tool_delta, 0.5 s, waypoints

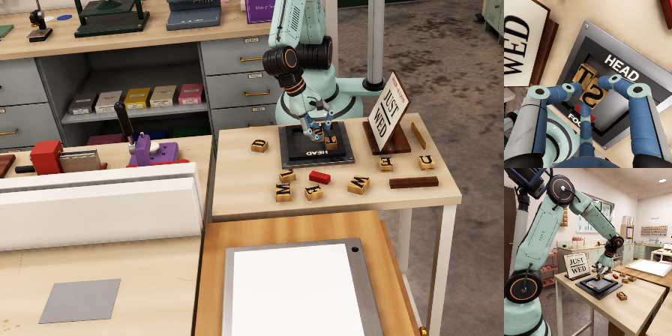R 120 836 1421, 41 91 0, -91 41 0, 34, tips 0 -19 142, 26 10 145, -26 9 145. Base. Camera 904, -6 55 83, 100 10 0

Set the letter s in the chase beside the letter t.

R501508516500500500486t500500500i485497495m515497495 B500500500
